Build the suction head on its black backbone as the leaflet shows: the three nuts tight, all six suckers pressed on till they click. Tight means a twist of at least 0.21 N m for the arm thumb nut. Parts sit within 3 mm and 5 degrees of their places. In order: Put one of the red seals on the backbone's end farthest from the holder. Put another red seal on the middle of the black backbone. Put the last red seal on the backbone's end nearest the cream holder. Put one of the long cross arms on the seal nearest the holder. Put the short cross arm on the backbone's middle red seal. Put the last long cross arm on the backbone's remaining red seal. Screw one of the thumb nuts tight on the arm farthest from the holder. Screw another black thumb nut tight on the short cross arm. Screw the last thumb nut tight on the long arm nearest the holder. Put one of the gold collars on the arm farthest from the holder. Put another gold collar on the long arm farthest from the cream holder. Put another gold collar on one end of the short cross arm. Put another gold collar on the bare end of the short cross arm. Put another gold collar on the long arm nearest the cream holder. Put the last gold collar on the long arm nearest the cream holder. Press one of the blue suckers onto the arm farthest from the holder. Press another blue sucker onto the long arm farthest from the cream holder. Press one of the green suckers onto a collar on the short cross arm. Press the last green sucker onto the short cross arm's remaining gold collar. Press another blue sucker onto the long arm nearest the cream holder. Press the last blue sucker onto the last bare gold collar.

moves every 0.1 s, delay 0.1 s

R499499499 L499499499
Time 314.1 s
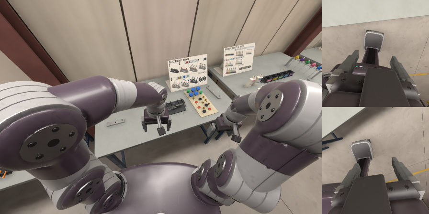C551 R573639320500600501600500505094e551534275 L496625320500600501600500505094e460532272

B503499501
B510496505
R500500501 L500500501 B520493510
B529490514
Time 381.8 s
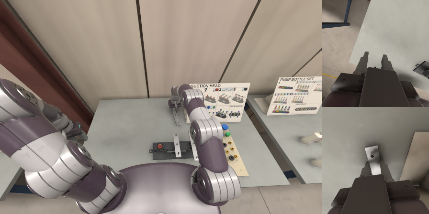C551 R526694396500600500598500521030e535596341 L392651316500600500594500534040e426542285

R498474491
R494466483500501500500
R490461474500502500500
R488461466499502500500
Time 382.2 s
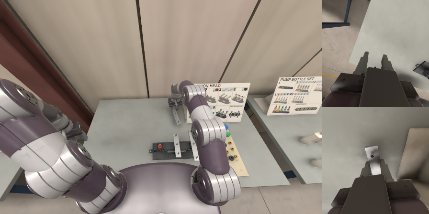C551 R524683392500600501598500520030e534581335 L392651316500600500594500534040e426542284

R487462463499502500500
R486463462498503500500
R485467460498503500500
R485473458499502500500
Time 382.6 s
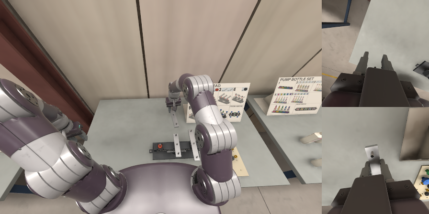C551 R518667377500600501599500516030e531563323 L392651316500600500594500534040e426542285

R484481455499502500500
R482487453498503500500
R481493451499504500500
R481497450499504501500
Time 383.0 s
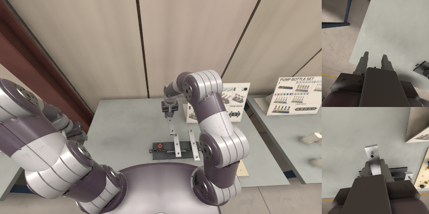C551 R510660358500600501599500512030e528553310 L392651317500600500594500534040e426542285

R481498449499503501500
R482498449498503500500
R483499453498503500500
R485500459499502500500
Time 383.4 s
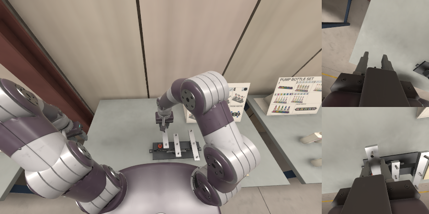C551 R502660337500600501600500507030e525548299 L392651317500600500594500534040e426542285

R491504473499501500500
R497506487
R500505496
hold
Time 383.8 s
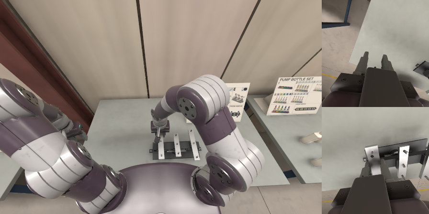C551 R499662327500600500600500505030e523548296 L392651317500600500594500534040e426542285

R501499499
hold
hold
hold
